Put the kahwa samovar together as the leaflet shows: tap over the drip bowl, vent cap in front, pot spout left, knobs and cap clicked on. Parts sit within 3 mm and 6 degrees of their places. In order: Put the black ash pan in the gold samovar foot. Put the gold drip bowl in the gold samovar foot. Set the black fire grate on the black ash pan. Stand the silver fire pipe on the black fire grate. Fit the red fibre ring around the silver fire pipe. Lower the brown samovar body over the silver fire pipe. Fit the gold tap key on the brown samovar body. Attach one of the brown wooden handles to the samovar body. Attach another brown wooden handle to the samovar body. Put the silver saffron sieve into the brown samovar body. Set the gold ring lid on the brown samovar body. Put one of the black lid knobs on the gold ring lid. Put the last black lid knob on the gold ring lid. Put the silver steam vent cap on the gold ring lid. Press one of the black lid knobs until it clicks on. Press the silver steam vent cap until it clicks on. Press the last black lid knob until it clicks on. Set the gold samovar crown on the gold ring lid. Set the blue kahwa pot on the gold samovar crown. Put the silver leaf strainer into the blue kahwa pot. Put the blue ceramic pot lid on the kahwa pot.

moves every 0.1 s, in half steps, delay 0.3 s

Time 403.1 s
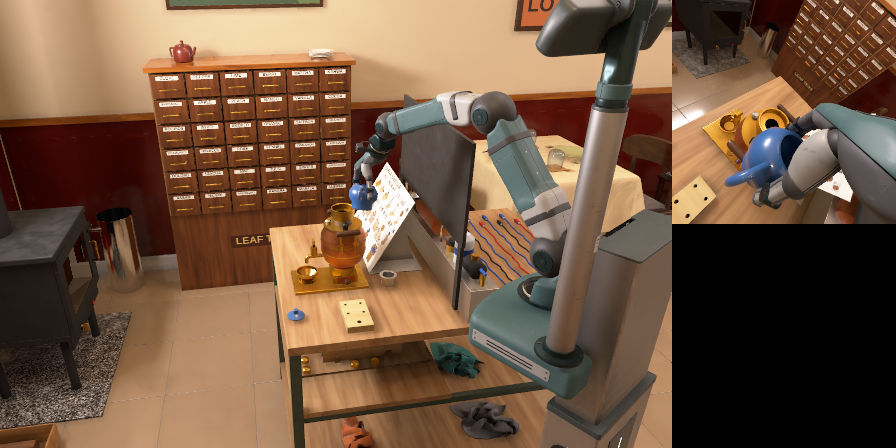C525 R520656629496598478459518589084t515499625i521599626m504596626e590576548

R462502538522472495500
R462504540520474495500
R468506536518478497500
R474508529516482497500
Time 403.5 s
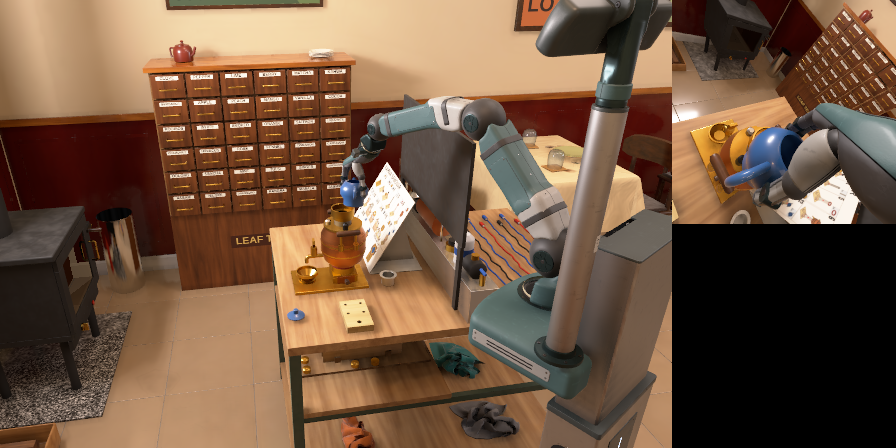C525 R513656637503600493440507580084t515499625i521599626m504596626e586580552

R481510521510488499500
R485512517506494498500
R491508510
hold
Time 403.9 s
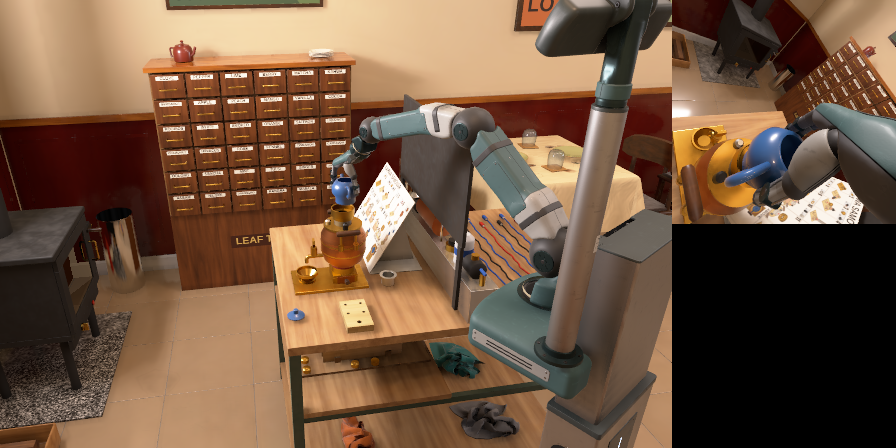C525 R507658645506600506429500570084t515499625i521599626m504596626e582586557

hold
hold
R500500500
R500504502
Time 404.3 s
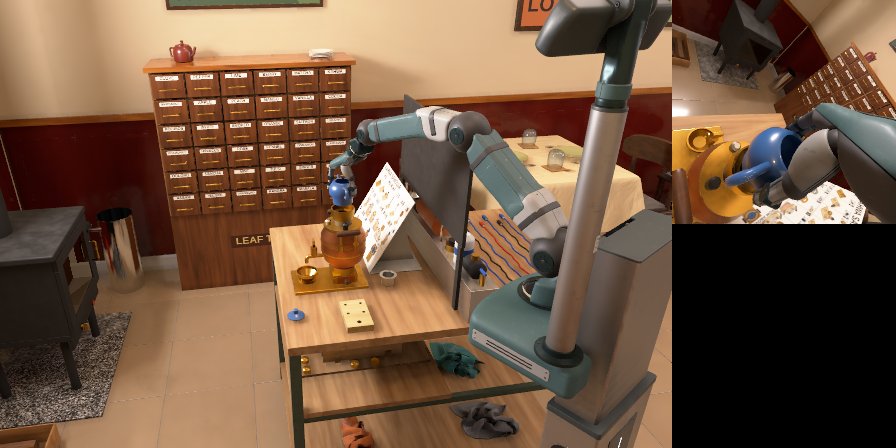C525 R505660647506600507428499569084t515499625i521599626m504596626e580589558

R500508500502500500500
R502510500
R502508500
R500508500502500500500
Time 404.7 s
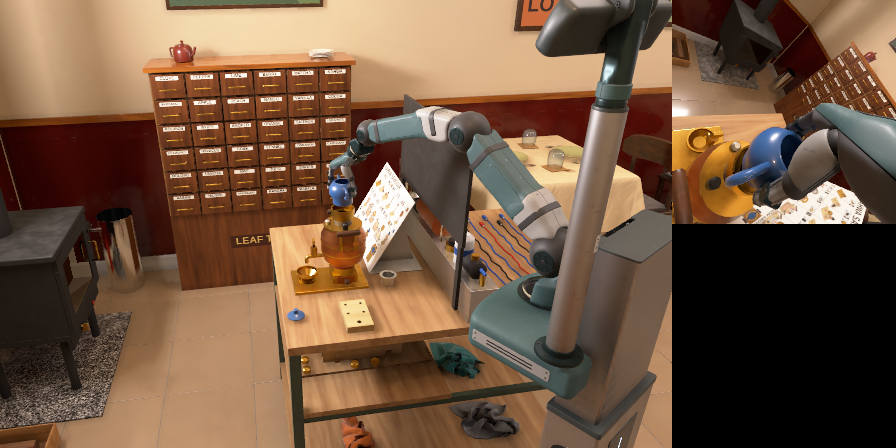C525 R505661647506600508428499569084t515499625i521599626m504596626e580589559

R500510500
R500510500
R500510500
R500510500
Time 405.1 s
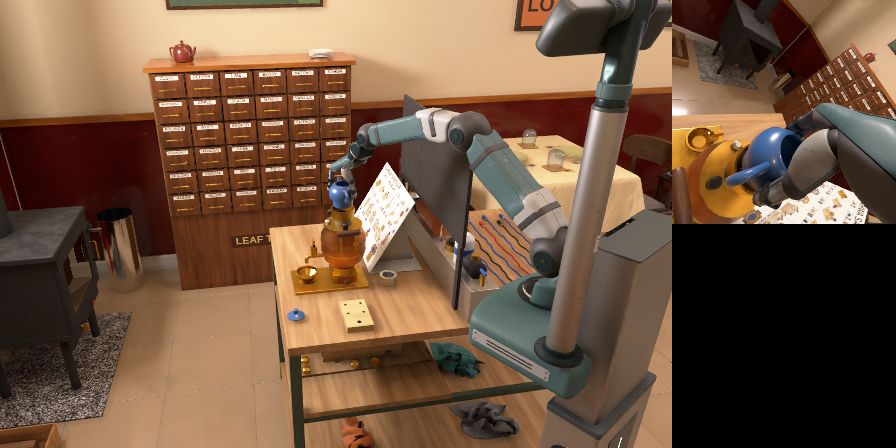C525 R505662647505599508428498569084t515499625i521599626m504596626e580589559

R500510500
R502510500
R502510500
R500510500
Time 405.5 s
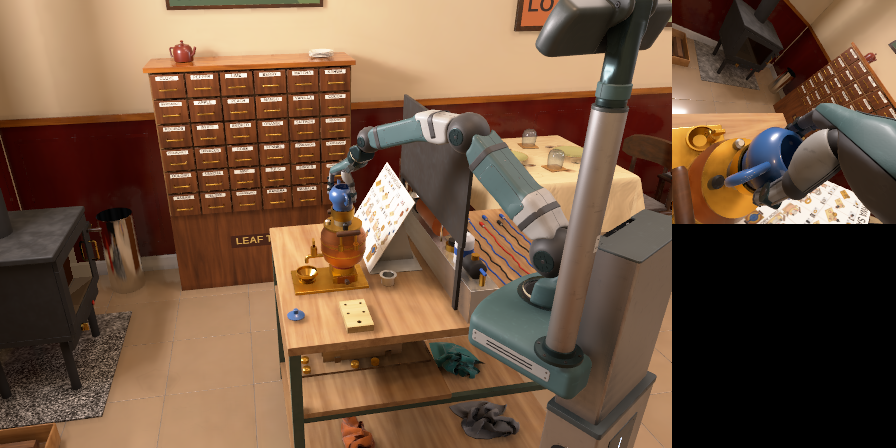C525 R505665647505599509428498569084t515499625i521599626m504596626e580590559

R500510500
R500510500
R500508500
Rt499513501i500496501
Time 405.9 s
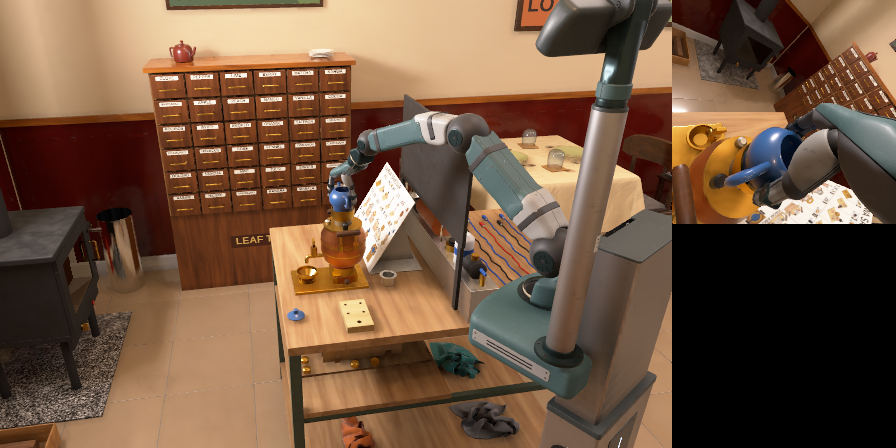C525 R505667647505599509428498569084t515499625i521599626m504596626e580591559

R500502498t499510501i500497501m500498500
Rt500503500i500499500m500499500
Rt501499500i500501500m500501500
Rt501497500i500503499m500503500
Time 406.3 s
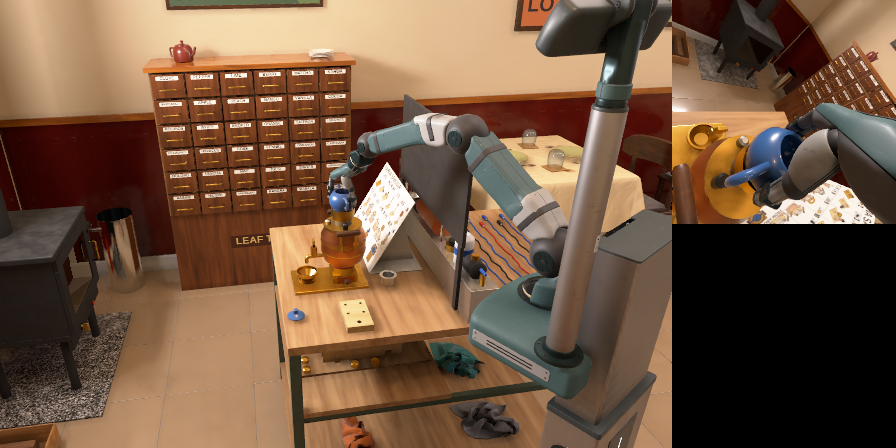C525 R505669647505599509428498569084t515499624i521599626m504596626e579591560

Rt501496500i500505498m500505500
hold
hold
Ri500505497
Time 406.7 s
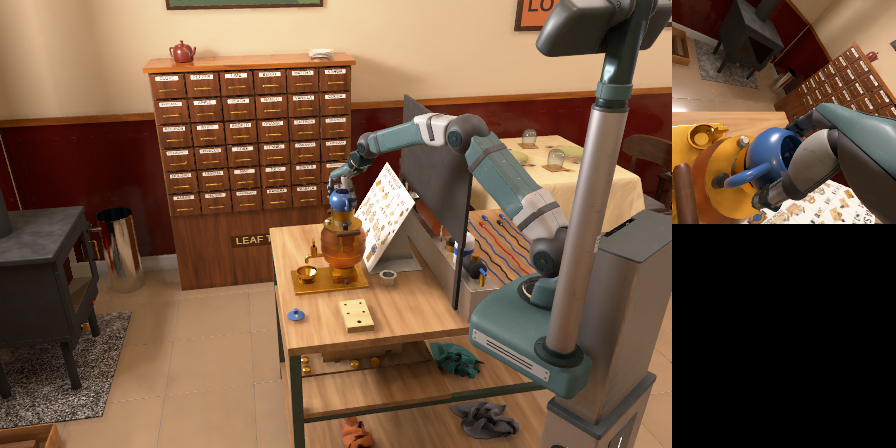C525 R505669647505599509428498569089t515496624i521601626m504598626e579591560

Ri500506497
Ri500506496
Ri500505497
Rt500497500i500501500m500501500
Ri500498502
Ri500496502m500502499
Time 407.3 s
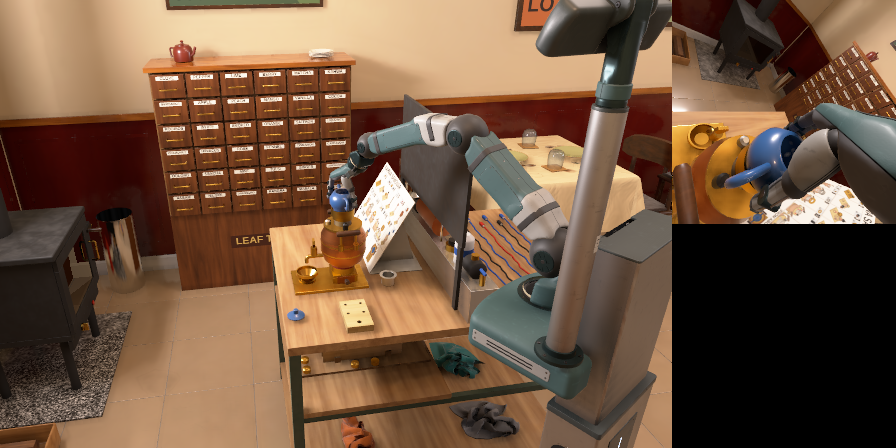C525 R505669647505599509428498569095t516493624i520604625m504601626e579591560

hold
Ri501499500
hold
R500496500i501503499
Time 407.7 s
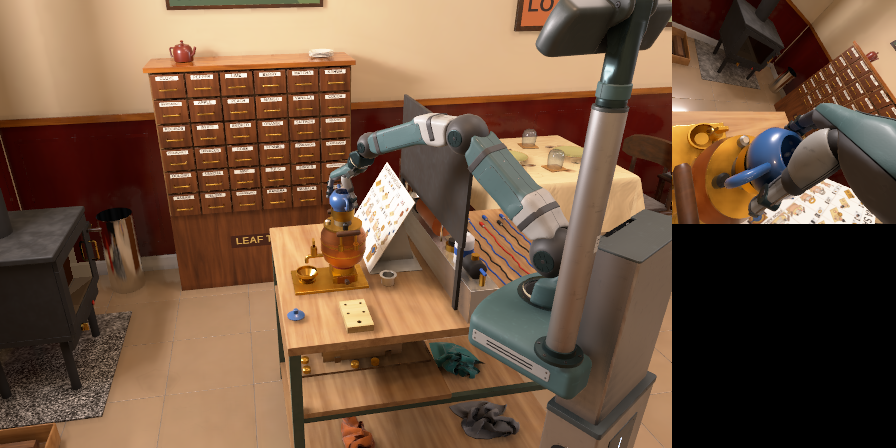C525 R505669647505599509428498569096t515490624i520604625m504602626e579591560

R500478500i500504499
R500458500500498498500i500505498
R500444500i500503499
R504442500500500500500t500507500i500497500m500494500
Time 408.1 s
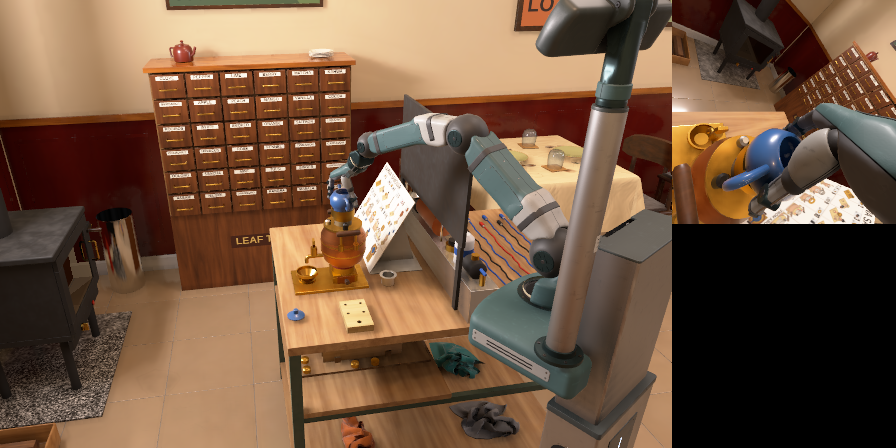C525 R505668647505599508428498569096t515490624i521600626m504603625e579591560

R522448501502504502500t500513500i500491499m500488500
R544460500506506504500t500512500i500492499m500488500
R574480500510508507500t500504500i500494498m500495500
R594504497510512507500t499502500m500496500
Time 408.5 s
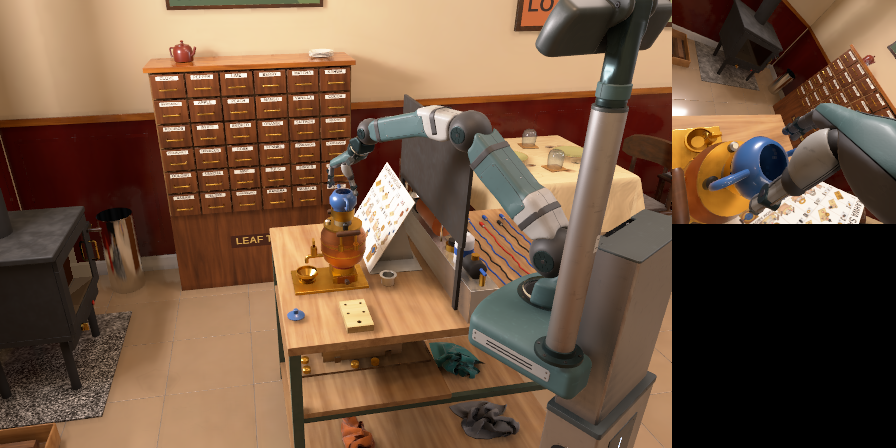C525 R506657647506599509427498569090t516495625i521598627m504600625e580589558

R598536495506512504500i500498500
R587562491500510500500
R569584490494508496500t500501500
R557594489492506494500
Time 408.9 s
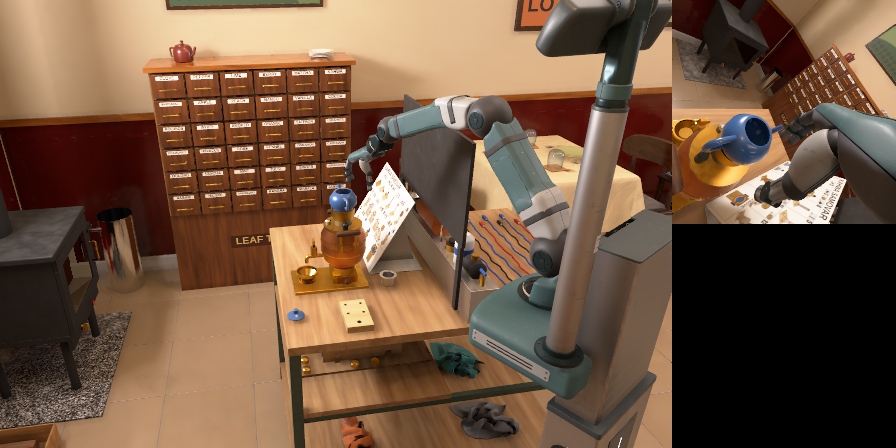C525 R521655647502599515432491573073t515503624i521591625m504591625e589579553

R545602488492504496500
R537604490494504496500
R531608490
R524608491496502498500
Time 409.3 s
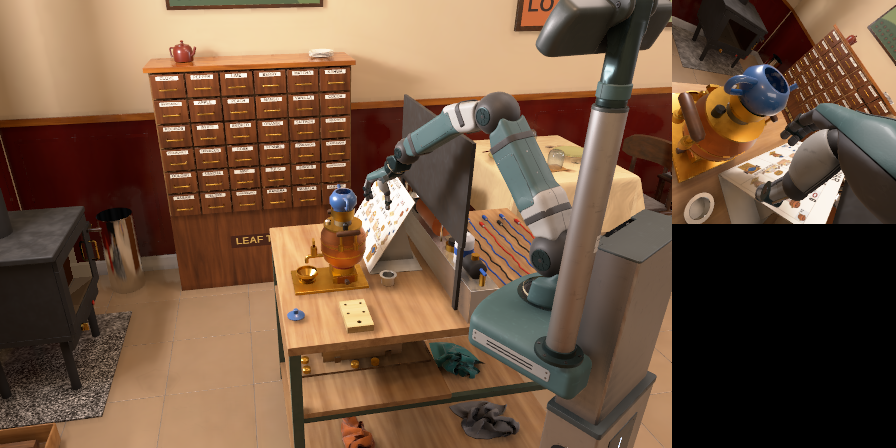C525 R535672644505599511436495577071t515504624i521589625m504589625e593577553

R520608491496502498500
R516608493496502498500
R514606495
R510600497
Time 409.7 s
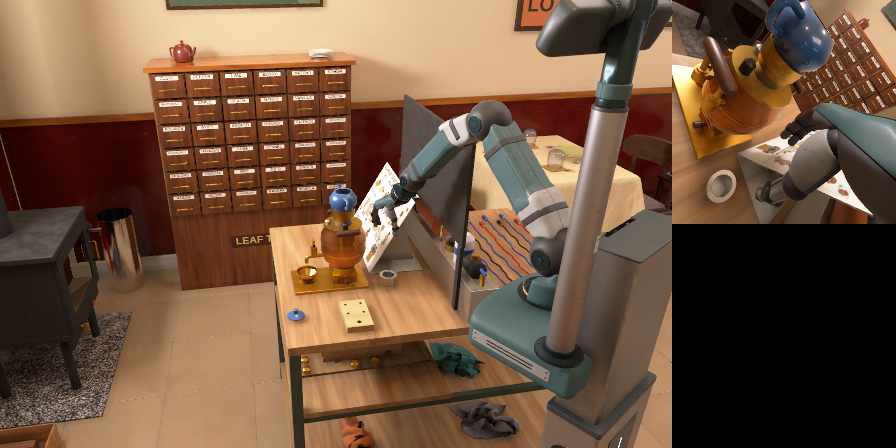C525 R541695642507599508438498578071t515504624i521589625m504589625e591583559

R506586496
R504572498500500500500
R502554498
R500538500
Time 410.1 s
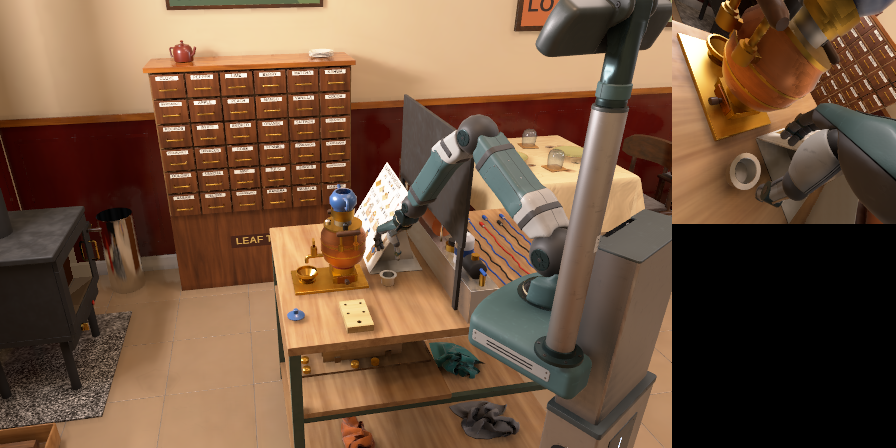C525 R543716641508599507439500579071t515504624i521589625m504589625e587594567

R500520500
hold
hold
hold
